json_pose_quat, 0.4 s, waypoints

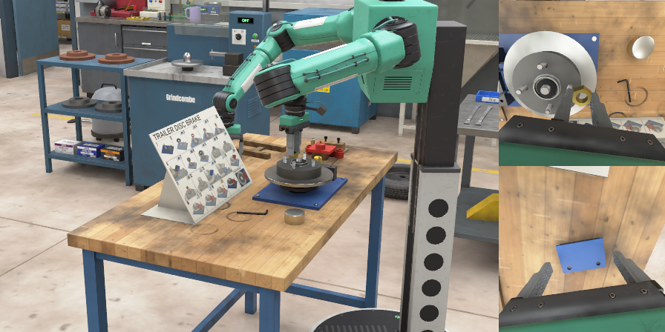R 588 -286 38, 1 1 -100, 100 -9 1, 104. L 354 71 166, 1 2 -100, 57 82 2, 29. Base. Camera 489 2236 806, 0 -95 -30, -100 0 0
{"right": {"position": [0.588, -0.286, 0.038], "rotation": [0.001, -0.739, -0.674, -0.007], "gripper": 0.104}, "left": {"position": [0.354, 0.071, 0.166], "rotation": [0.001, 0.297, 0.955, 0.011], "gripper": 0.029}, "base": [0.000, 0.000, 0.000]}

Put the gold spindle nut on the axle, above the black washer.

{"right": {"position": [0.587, -0.287, 0.037]}, "left": {"position": [0.329, 0.003, 0.160], "rotation": [0.001, 0.210, 0.978, 0.010], "gripper": 0.019}}
